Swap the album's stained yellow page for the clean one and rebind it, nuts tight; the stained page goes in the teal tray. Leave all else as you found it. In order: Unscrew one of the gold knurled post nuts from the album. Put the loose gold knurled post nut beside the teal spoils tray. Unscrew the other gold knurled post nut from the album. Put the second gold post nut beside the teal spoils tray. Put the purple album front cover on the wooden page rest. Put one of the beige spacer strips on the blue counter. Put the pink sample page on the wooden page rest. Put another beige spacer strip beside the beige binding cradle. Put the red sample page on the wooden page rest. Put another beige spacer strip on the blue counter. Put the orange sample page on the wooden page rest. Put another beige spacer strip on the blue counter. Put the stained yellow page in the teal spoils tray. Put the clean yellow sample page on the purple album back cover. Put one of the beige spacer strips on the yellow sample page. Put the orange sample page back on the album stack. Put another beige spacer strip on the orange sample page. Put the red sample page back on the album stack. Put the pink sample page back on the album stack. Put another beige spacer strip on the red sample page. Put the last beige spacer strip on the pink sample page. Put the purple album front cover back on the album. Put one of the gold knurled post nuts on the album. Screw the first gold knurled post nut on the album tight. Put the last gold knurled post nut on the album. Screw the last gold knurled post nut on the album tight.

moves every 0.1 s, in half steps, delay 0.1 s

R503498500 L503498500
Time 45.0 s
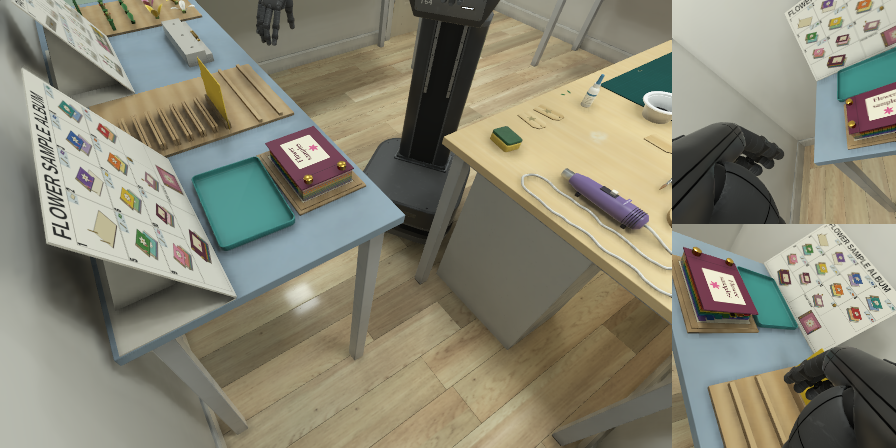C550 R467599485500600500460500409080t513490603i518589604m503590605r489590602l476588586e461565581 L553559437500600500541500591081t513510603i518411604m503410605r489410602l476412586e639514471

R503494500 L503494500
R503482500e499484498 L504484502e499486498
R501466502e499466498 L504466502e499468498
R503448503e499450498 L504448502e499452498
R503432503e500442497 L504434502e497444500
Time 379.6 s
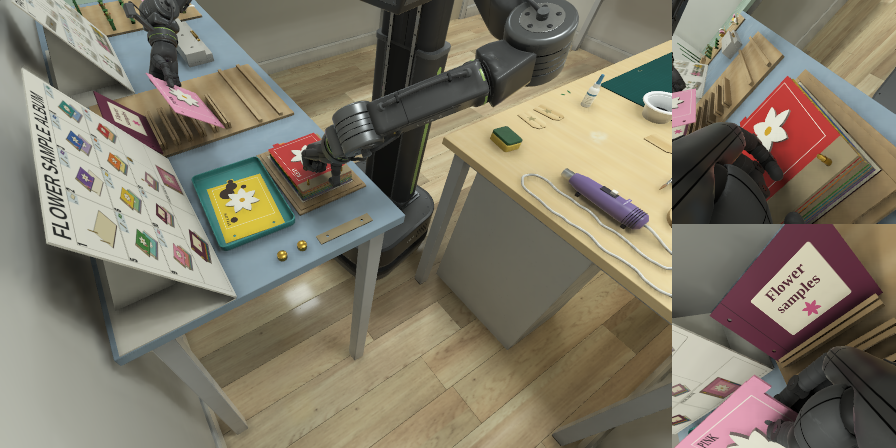C550 R412609437556512418455587481000t511535604i519541605m506544605r492536547l482535542e416570548 L496629388494600495561500420018t514482591i514439592m506464561r492465552l482466548e578560390

R638496412525512468500t506531481i496483490m498489494 L558430414509448492500r500500502l500500501
R639502416525514468500t506529483i497485492m498490495 L563434407509444492500m500500501l500500501
R641510425527516469500t506526486i497487493m497491496r500500499 L548450427508456494500
R641516435526516472500t507526486i497486493m497488494e515510398 L529472460r500501501
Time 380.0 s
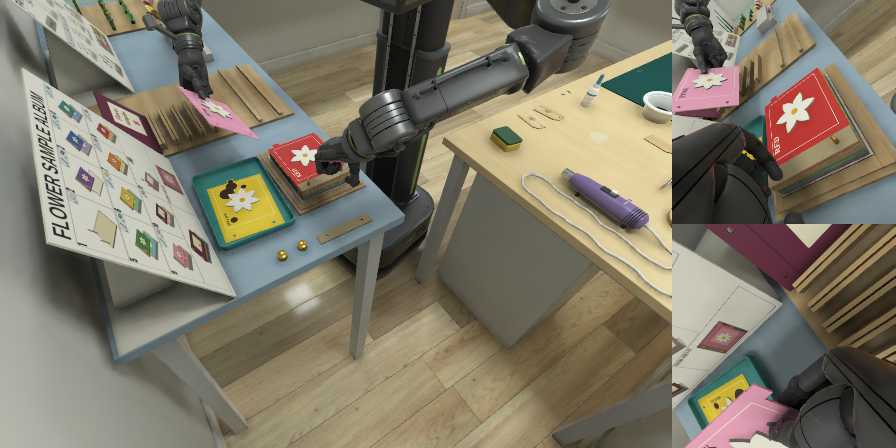C550 R433609423553514416470595497000t510536603i519541604m507546606r492536547l482535542e416570533 L505619375499600499580500440018t514482591i514440591m506464562r492465554l482467549e587556392

R642520447526516475500t507524487i497487493m498486492e520512404 L511488485r500502501l501501501
R639524463526514475500t507523488e524516414 Lr500501501
R629526482524510479500m498488493
R620526495523508483500t508523488i498489494m496490495
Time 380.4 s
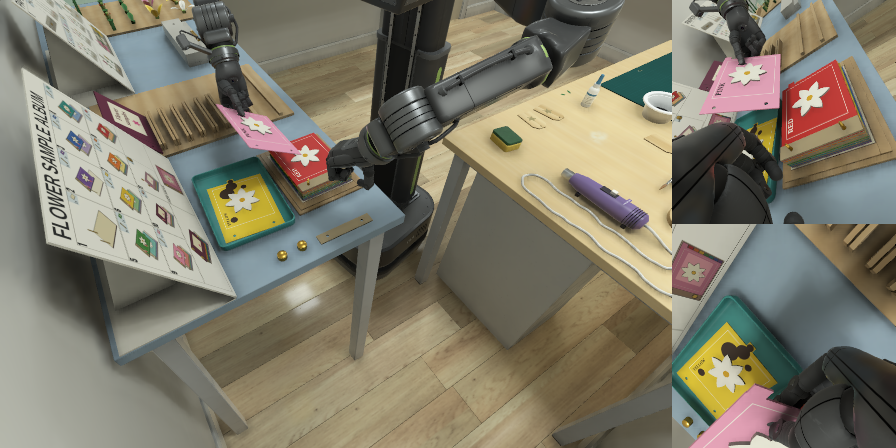C550 R453612415549518415483598511000t510536603i518541604m508546606r492536547l482535542e419572522 L507617371500600500584500446018t514482591i514440591m506464562r492466555l482467550e588555392

R605526506521504487500
R588524511518502490500m497488494
R560516512m499486492
hold
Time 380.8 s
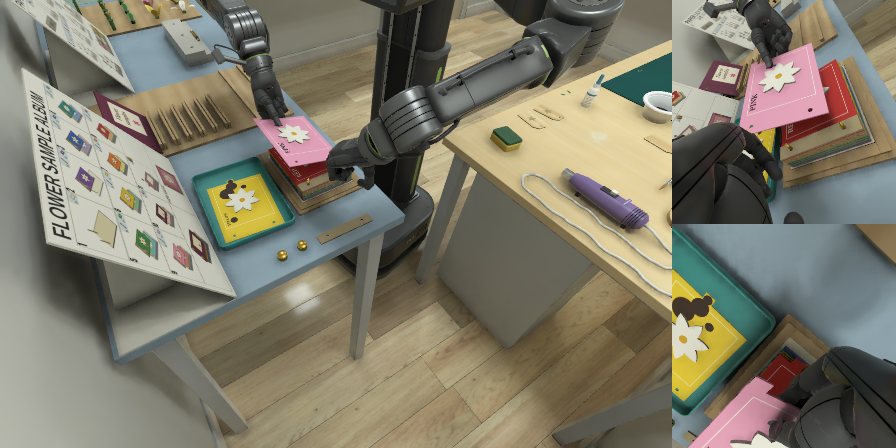C550 R471617415548525416491597524000t510536603i518542605m505546606r492536547l482535542e423575513 L507617371500600500584500446018t514482591i514440591m506464562r492466555l482468550e588555392

Ri499488494m497488493
R504500505502500499500
Rt508523488i500488495m499487493
Ri502488495m503486492
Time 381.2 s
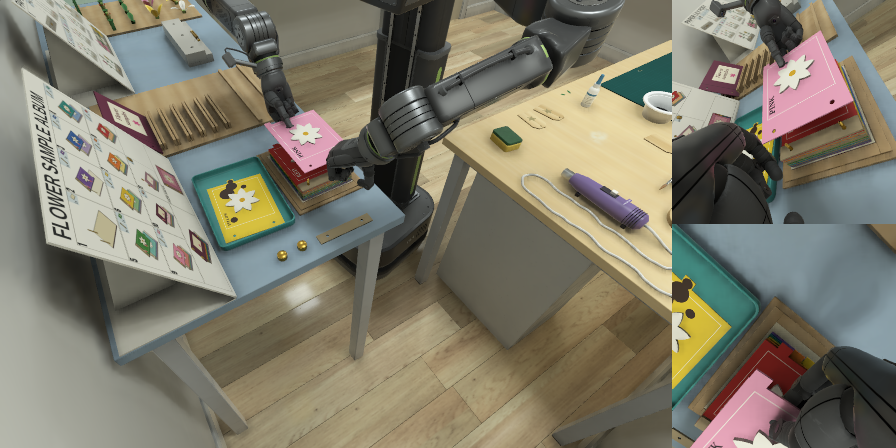C550 R475618415548526416493596526000t510536603i514544605m501544604r492536547l482535542e424576512 L507617371500600500584500446018t514482591i514440591m506464562r492466555l482468550e588555392

Ri501486494m502488493
Ri498484492m499490494
R498498504
Rt505523488i495483491m499489494 L498496504
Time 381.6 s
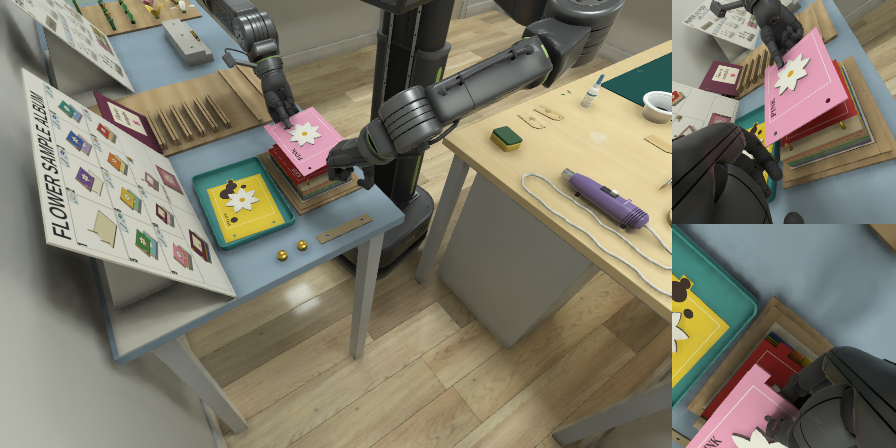C550 R475618415548527416493596527000t513536603i520544605m505544605r492536547l482535542e424576512 L507617371500600500584500446018t514482591i514440591m506464562r492466555l482468550e588555392

Ri496485492m497490495
hold
hold
R501504502503500500500i495485493m497488494
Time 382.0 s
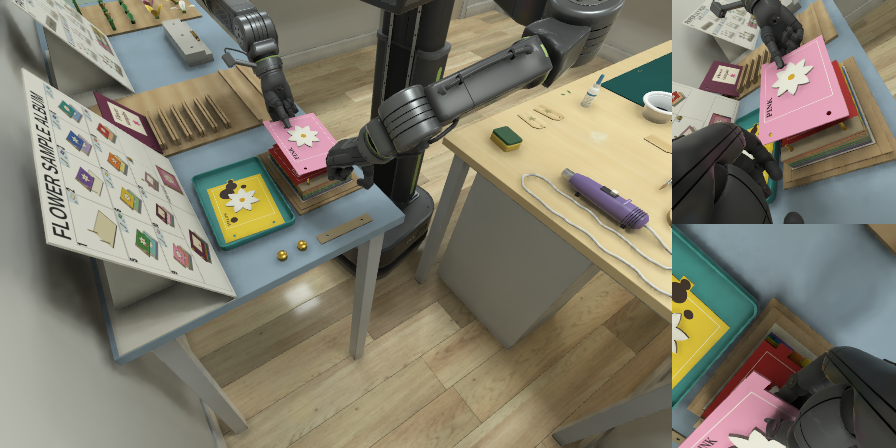C550 R475618416548527416493596527000t512536603i521542605m507545605r492536547l482535542e424576512 L507616372500600500584500446018t514482591i514440591m506464562r492466555l482468550e588555392

R504510502508502501500
R506514500513502500500m498487493
R506514500514502501500i497486493m500487492
R503510500
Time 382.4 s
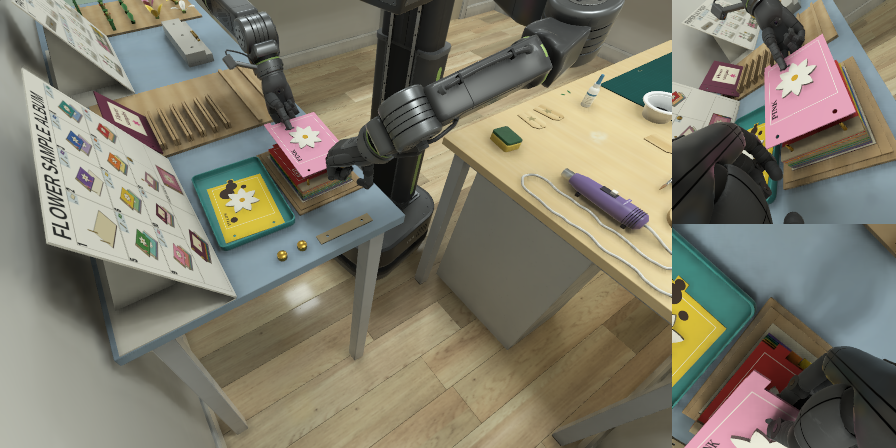C550 R475619415548530417493595530000t512536603i519543605m505545605r492536547l482535542e424576511 L507616372500600500584500446018t514482591i514440591m506464562r492466555l482468550e588555392

Rm498489493
hold
L501498504
hold
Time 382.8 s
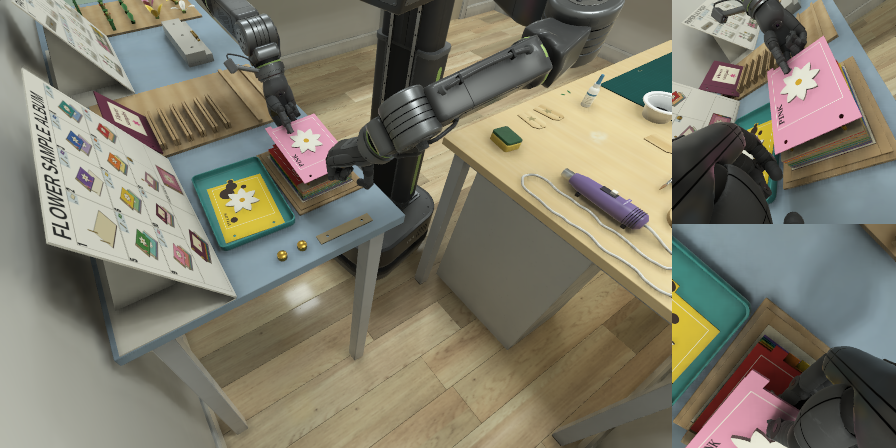C550 R475621415547533418493594534000t512536603i518543605m508544605r492536547l482535542e425576509 L507616372500600500584500446018t514482591i514440591m506464562r492466555l482468550e588555392

hold
R501500502502504499500i499487494m497489494
R501500502503506500500
R500500503503506500500
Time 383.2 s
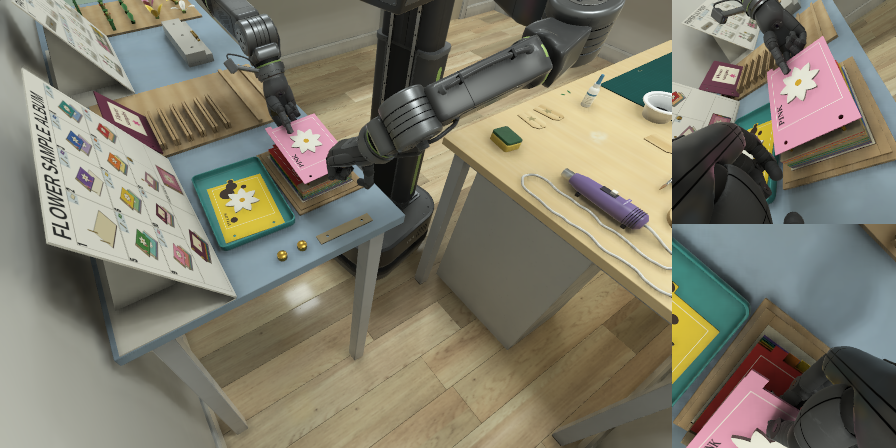C550 R475621415546534418493594534000t512535603i516543605m507544604r492536547l482535542e425576509 L507616372500600500584500446018t514482591i514440591m506464562r492466555l482468550e588555392

R500498503503506500500t507524487i501489495
hold
hold
hold
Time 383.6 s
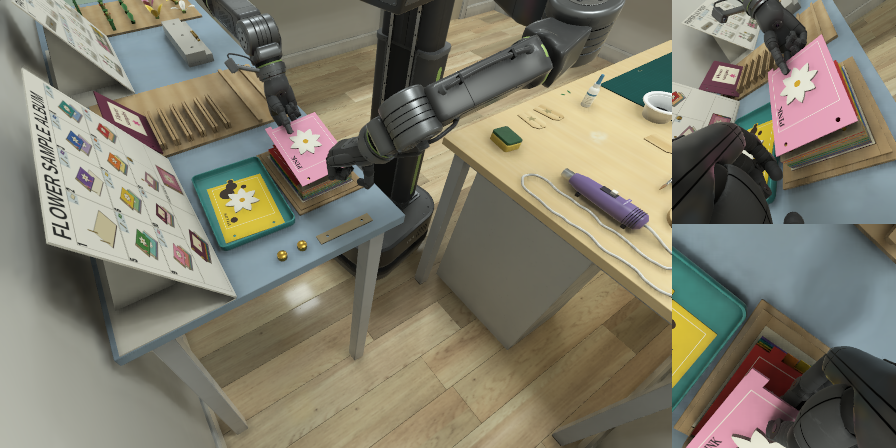C550 R475621415544535417494593536000t512535603i516543605m507544605r492536547l482535542e425576509 L507616372500600500584500446018t514482591i514440591m506464562r492466555l482468550e588555392

hold
R501500504494500505500
R501502504491500511500
R501508504491500511500t505523488i500487494m497488493
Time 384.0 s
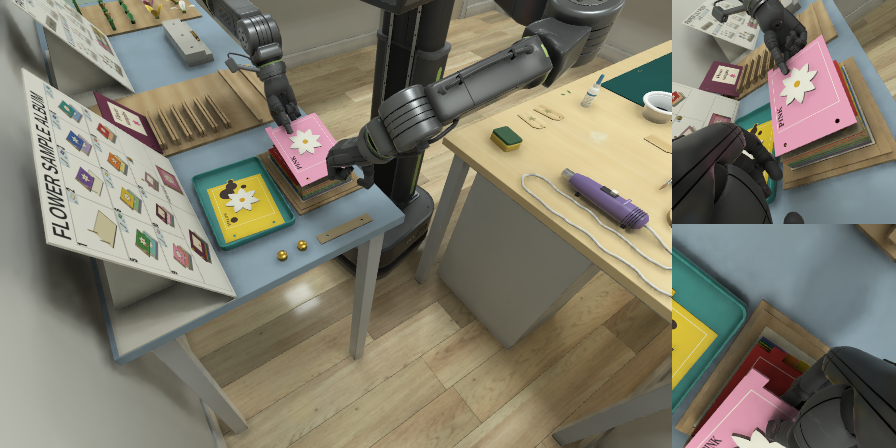C550 R475621415543534417493593535000t512535603i516543605m507544605r492536547l482535542e425576509 L507616372500600500584500446018t514482591i514440591m506464562r492466555l482468550e588555392

R501514504
R500518503
R500518503
R500512503
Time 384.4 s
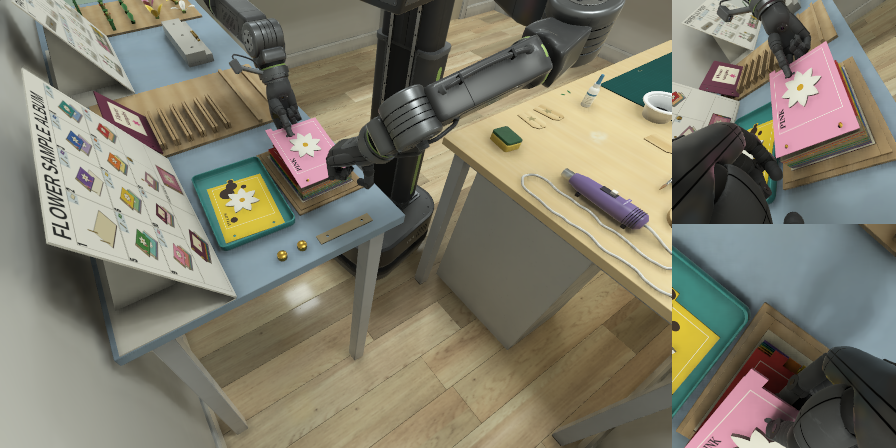C550 R475623415542533416490594532000t512535603i520543605m505544605r492536547l482535542e426577509 L507616372500600500584500446018t514482591i514440591m506464562r492466555l482468550e588555392

hold
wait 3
R501498504
hold
R502498506
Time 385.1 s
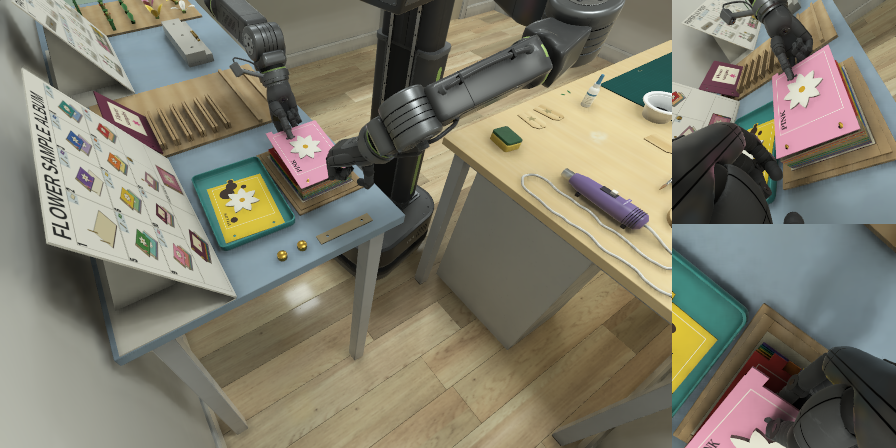C550 R475624415542533416490594532000t513535603i520543605m505544605r492536547l482535542e426578509 L507616372500600500584500446018t514482591i514440591m506464562r492466555l482468550e588555392

hold
R501500504
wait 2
R500496503500498500500
R498492501
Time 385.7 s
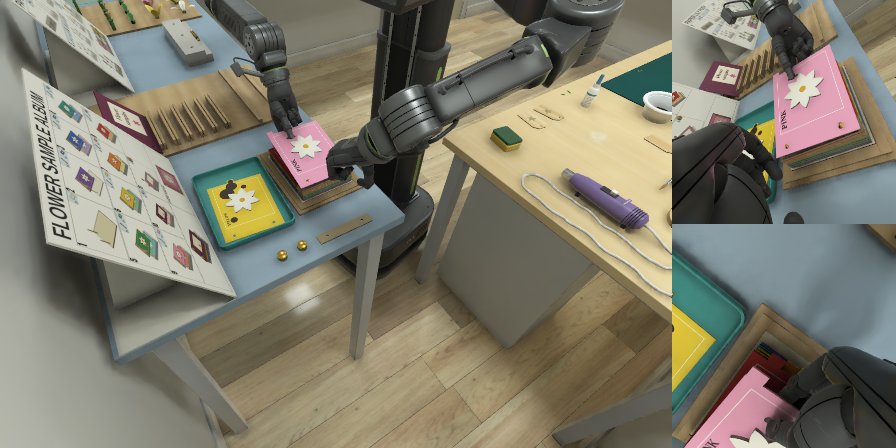C550 R476625416542533416490594532000t513535603i520543605m505544605r492536547l482535542e426578510 L507616372500600500584500446018t514482591i514440591m506464562r492466555l482468550e588555392

R498490501502498499500
R498490501502498499500
hold
hold
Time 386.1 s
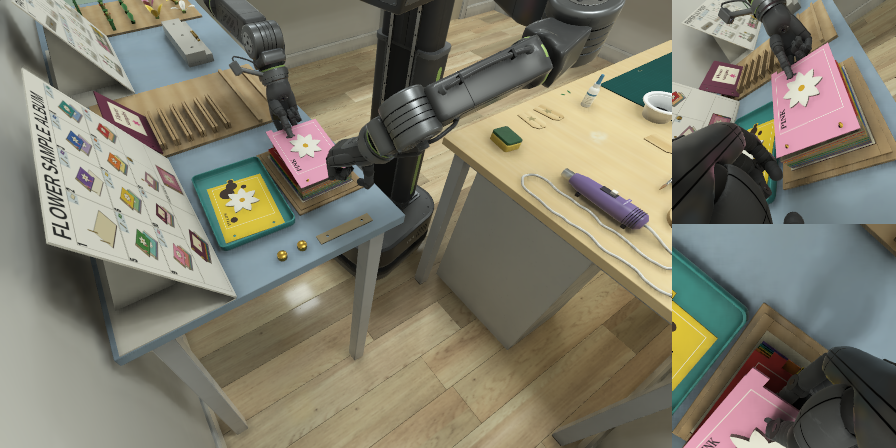C550 R475624416543534416490594532000t513535603i520543605m505544605r492536547l482535542e426577509 L507616372500600500584500446018t514482591i514440591m506464562r492466555l482468550e588555392

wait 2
R501498502
R500496500500498500500
R500498500
R501502502
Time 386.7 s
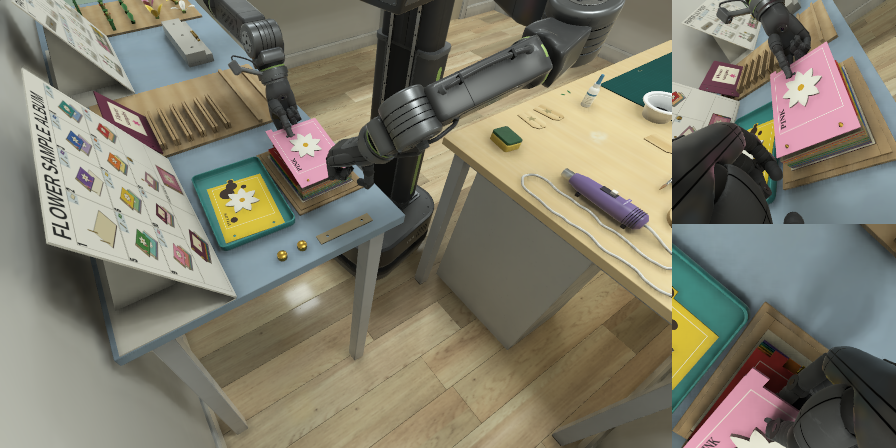C550 R475623415544534417489594533000t513535603i520543605m505544605r492536547l482535542e426577509 L507616372500600500584500446018t514482591i514440591m506464562r492466555l482468550e588555392

R500506503
R500506503
R500504503
hold
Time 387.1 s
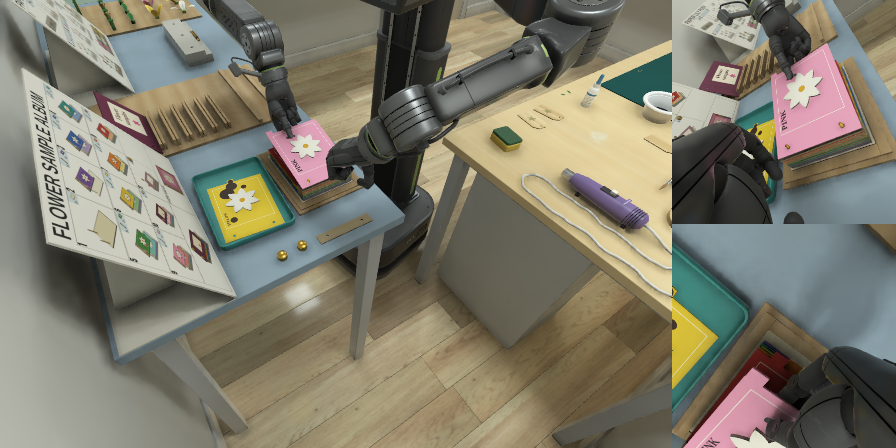C550 R475624415544534417489594533000t513535603i520543605m505544605r492536547l482535542e426577509 L507616372500600500584500446018t514482591i514440591m506464562r492466555l482468550e588555392

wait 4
R500500503
hold
hold
Rt504522490m499489494 L500502500500502500500
Rt502511496i498494497m500494497 L496520493500514500500
